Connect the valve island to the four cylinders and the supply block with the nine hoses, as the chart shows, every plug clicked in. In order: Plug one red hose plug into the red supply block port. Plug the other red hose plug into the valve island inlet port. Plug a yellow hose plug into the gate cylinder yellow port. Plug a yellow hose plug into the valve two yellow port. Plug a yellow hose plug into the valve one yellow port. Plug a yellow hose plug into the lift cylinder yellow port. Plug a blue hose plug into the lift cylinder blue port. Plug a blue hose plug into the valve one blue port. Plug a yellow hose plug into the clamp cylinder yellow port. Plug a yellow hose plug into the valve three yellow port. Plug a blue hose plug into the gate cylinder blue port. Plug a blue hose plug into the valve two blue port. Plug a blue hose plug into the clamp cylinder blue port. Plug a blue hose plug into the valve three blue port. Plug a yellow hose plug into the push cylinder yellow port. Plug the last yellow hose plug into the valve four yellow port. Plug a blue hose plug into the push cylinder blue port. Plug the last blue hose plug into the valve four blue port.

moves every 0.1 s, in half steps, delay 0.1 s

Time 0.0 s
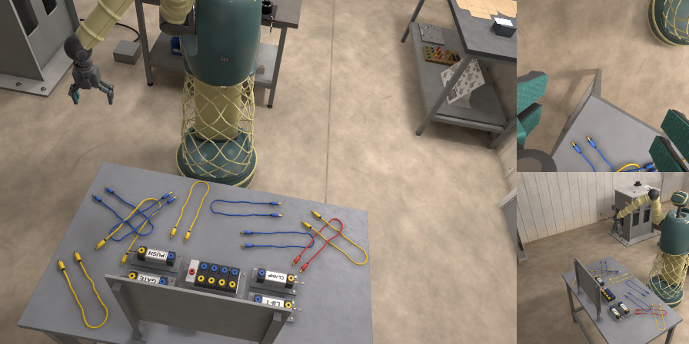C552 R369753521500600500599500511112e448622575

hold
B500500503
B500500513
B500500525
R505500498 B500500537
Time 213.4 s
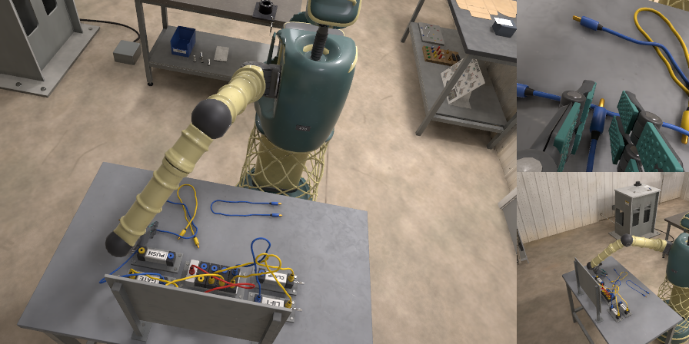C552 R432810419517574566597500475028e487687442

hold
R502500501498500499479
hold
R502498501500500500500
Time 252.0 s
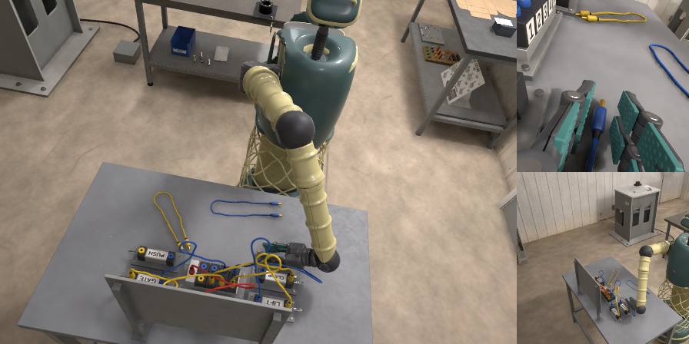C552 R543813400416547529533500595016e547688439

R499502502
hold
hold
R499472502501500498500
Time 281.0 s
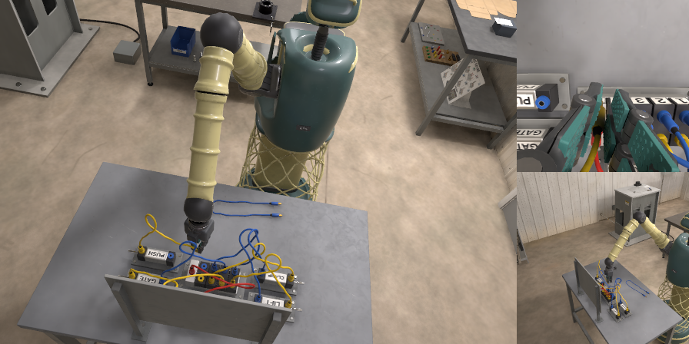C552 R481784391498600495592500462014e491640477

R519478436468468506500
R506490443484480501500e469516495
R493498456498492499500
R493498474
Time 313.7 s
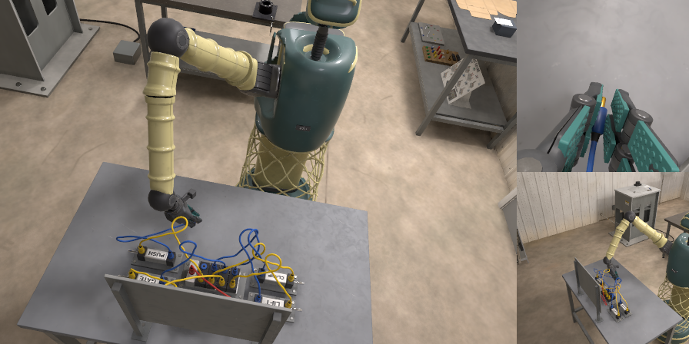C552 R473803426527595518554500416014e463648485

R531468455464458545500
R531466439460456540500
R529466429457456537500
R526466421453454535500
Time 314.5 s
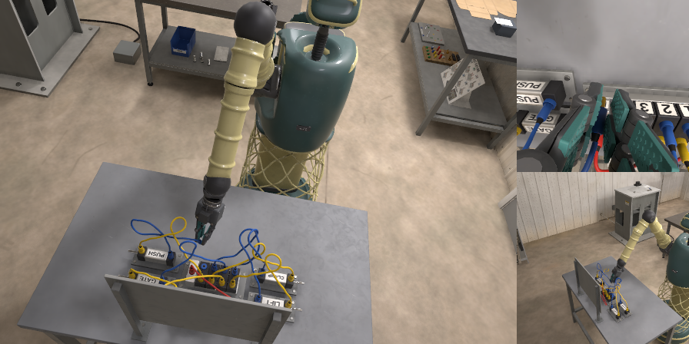C552 R483789400483590460593501462014e515634480

R513480444465472507500e539516477
R509484460475480505500
R506492479486488502500
R502498492
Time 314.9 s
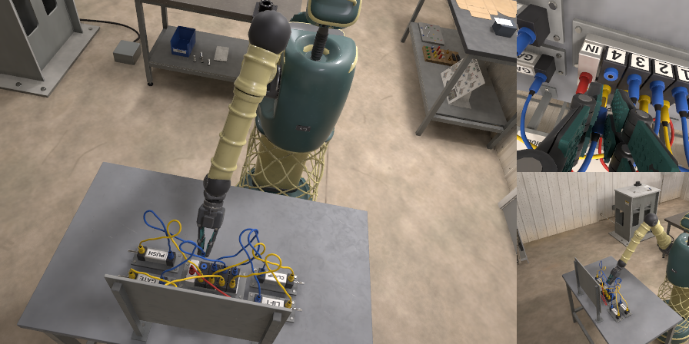C552 R486784386489575435599500484014e523637476

hold
R498498499
hold
hold
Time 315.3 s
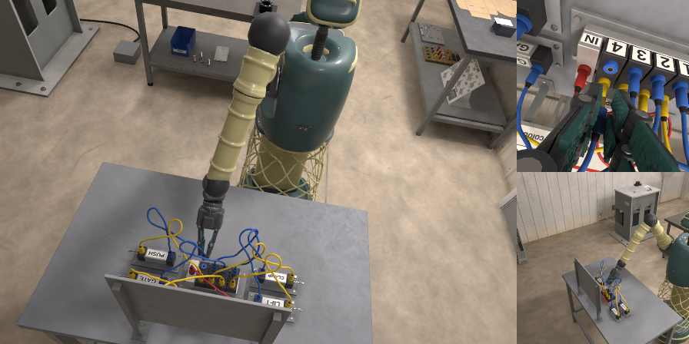C552 R486784386490574434599500485014e522637476

R502500501499500502500
hold
hold
hold
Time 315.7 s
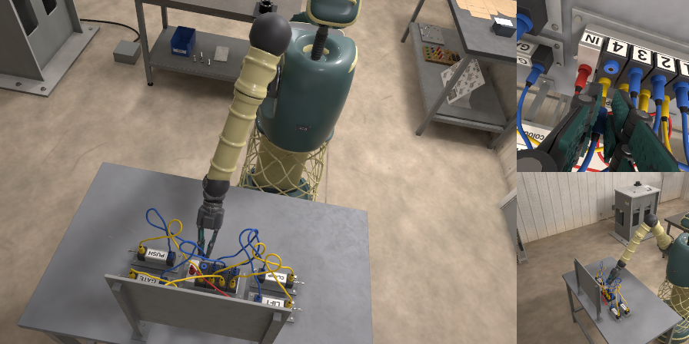C552 R486784386490574434599500485014e523637475

hold
hold
hold
hold
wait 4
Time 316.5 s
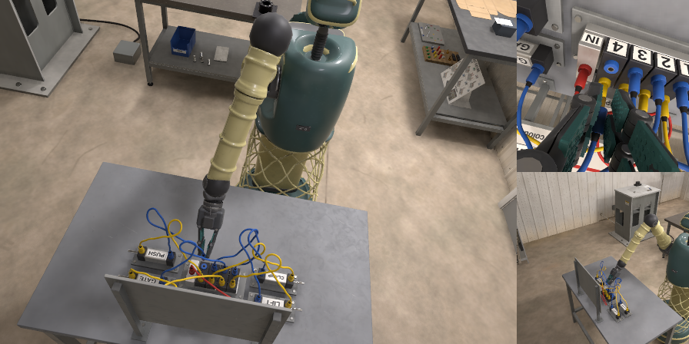C552 R486784386490574434599500485014e523637475

R503516499497500501500
R503534499496500503500
R503540499
R503538499
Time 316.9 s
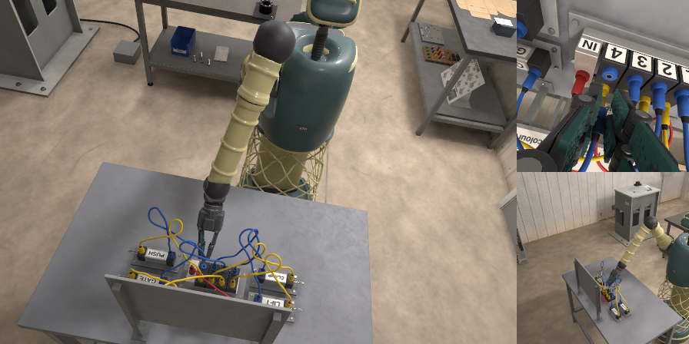C552 R486790386489573432599501485014e527642470

R500530500
R500522500
R502514501
R502506501
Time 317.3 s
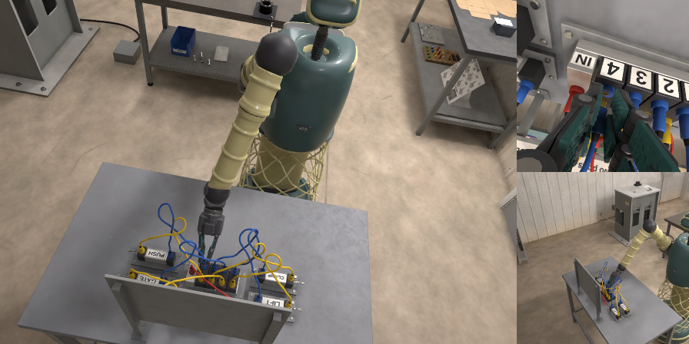C552 R486795385489573432599501485014e528646466

R502504501
R500506500
R500508500
R500508500
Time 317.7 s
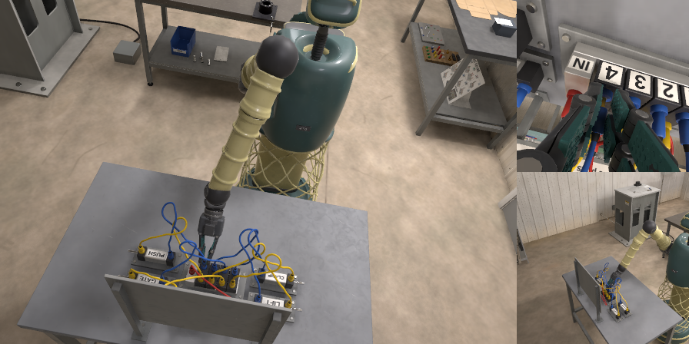C552 R486796385489573432599501485014e529647465

hold
R500504500
hold
hold
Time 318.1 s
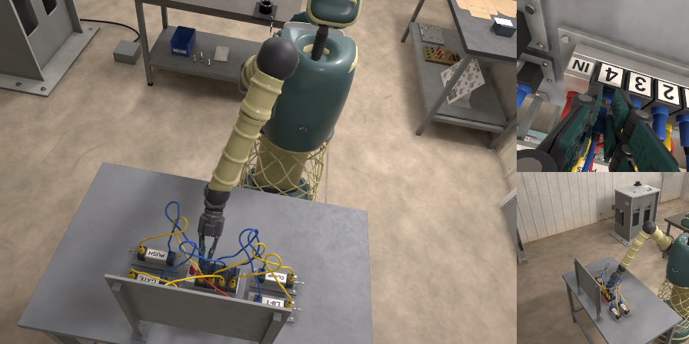C552 R486796386489573432599501485014e529647464

hold
R500514500
R500522500
R500528500
R500528500
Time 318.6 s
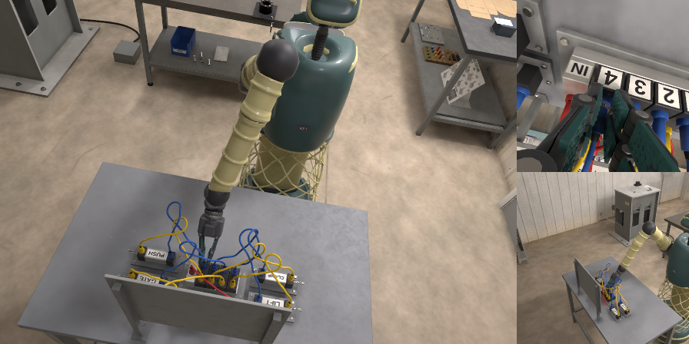C552 R486798386489572431599501485014e530649462

R500526500
hold
R500510500
R500504500
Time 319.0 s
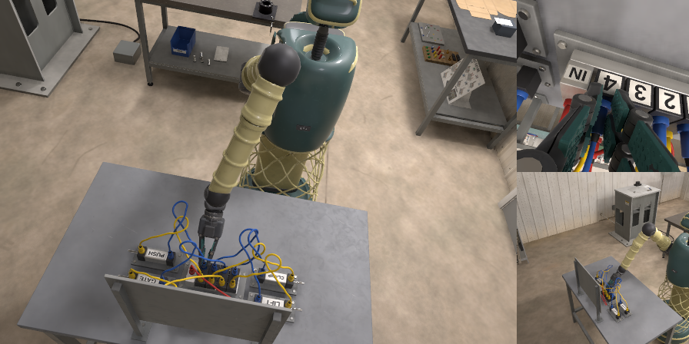C552 R486799386489571431599501485014e530650461

R500502500
R500498500
hold
hold
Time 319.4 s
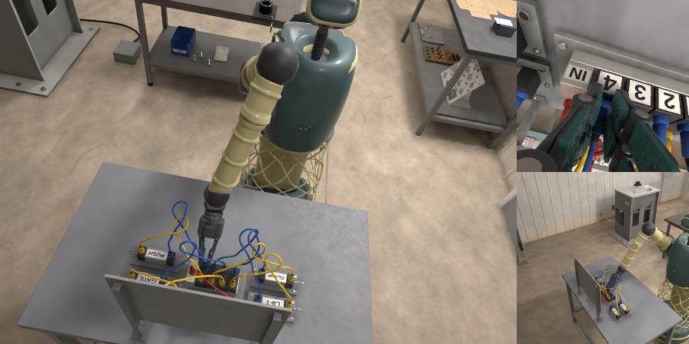C552 R486799385489573432599501485014e529649462

hold
R500500500500500500512
hold
hold
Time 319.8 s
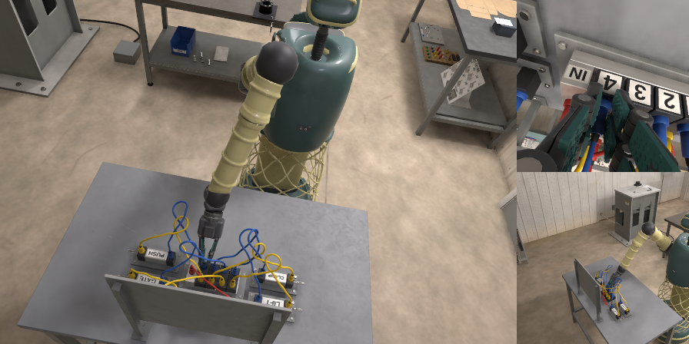C552 R486799385489573432599501485026e528649462

hold
R503494504
R504474518
R506452537e504456545
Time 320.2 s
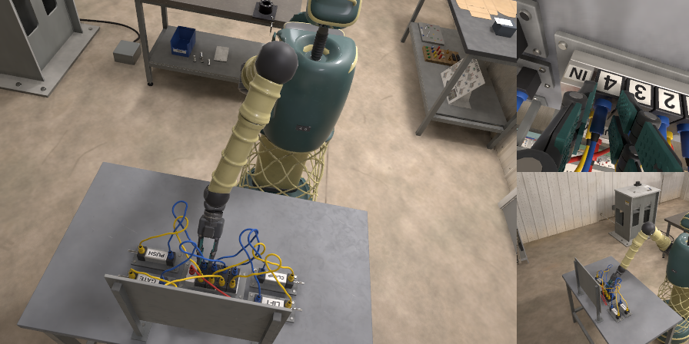C552 R487798386489573432599501485026e529647465

R510436561510500498500e486430576
R514432579522500496500e457412604
R515442586532500494500e420416614
R513458585541500494500
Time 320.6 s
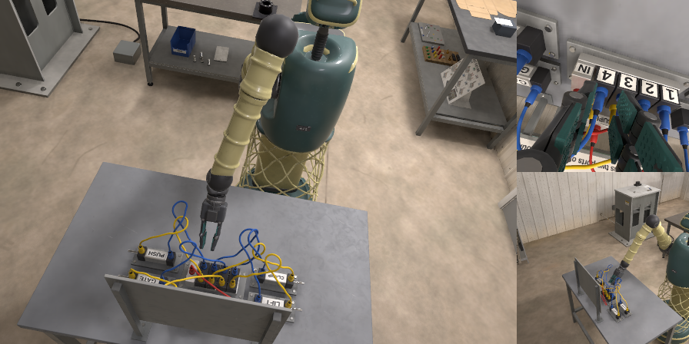C552 R489785400490580440599501485026e521630484

R510462586546500494500
R511454593548500493500e342466618
R514448601549498491517e365480609
R518452594547498490500e394494586
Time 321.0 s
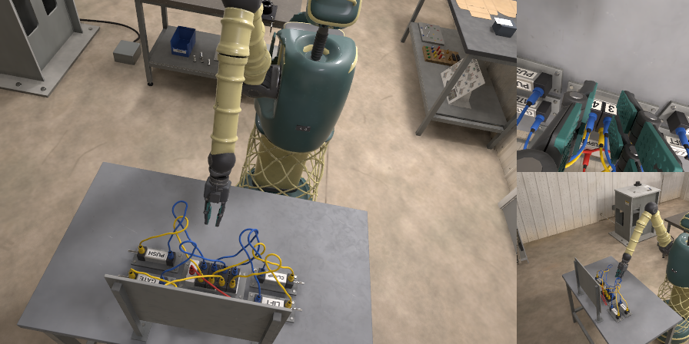C552 R491776420494595470599502485026e492622509

R515460577542500492500e424502558
R510472556532500494500e451504536
R505482538522500496500e470504519
R505490521513500497500e484504505
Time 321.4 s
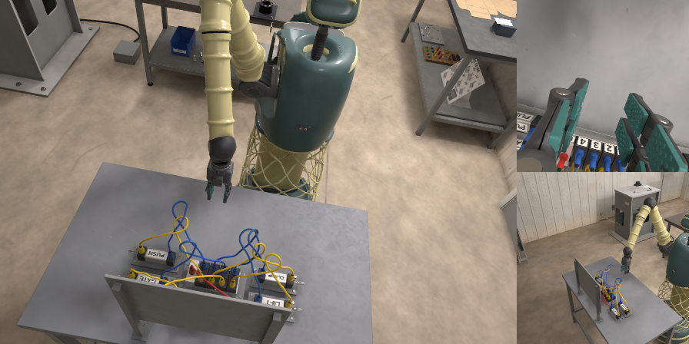C552 R494768436499600495599500485043e481621519

R504496506507500499500e492502498
R502500501
hold
hold
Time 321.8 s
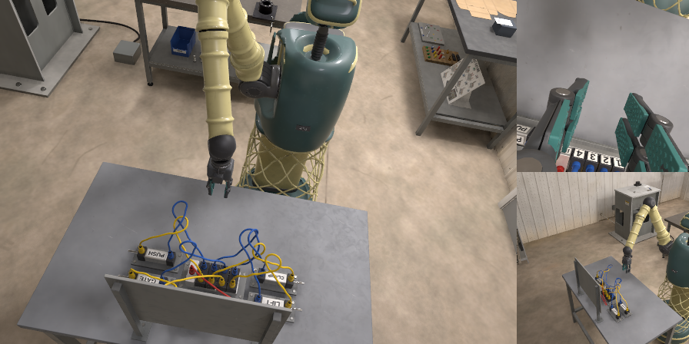C552 R494767438500600500599500485043e480622519

R502498501
hold
R501500498
hold
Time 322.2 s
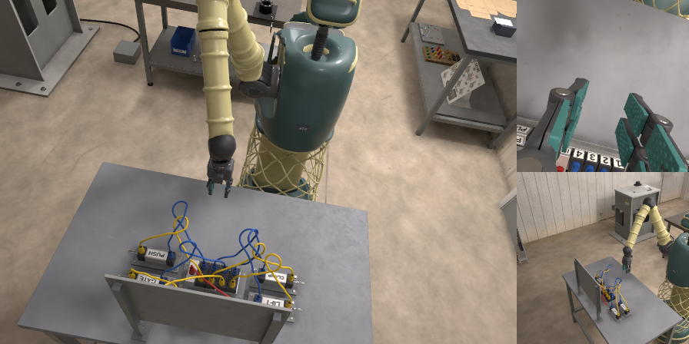C552 R494767438500600500599500485043e480622519

hold
hold
hold
hold
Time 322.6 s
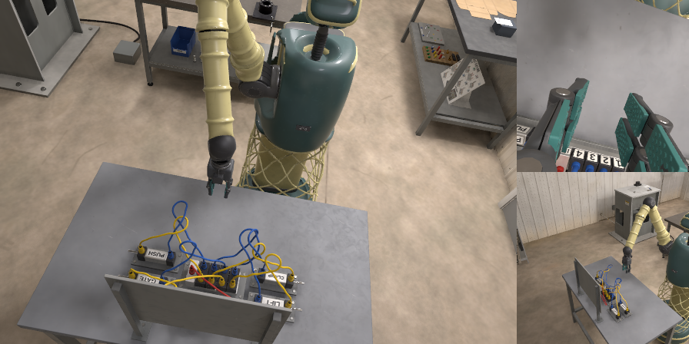C552 R494767438500600500599500485043e480622518

hold
hold
hold
hold
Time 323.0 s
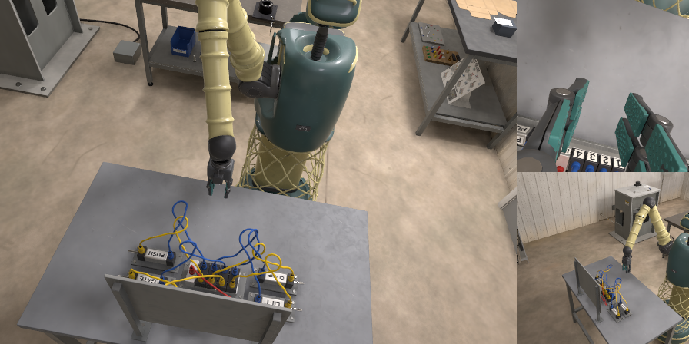C552 R494767438500600500599500485043e480622518

done
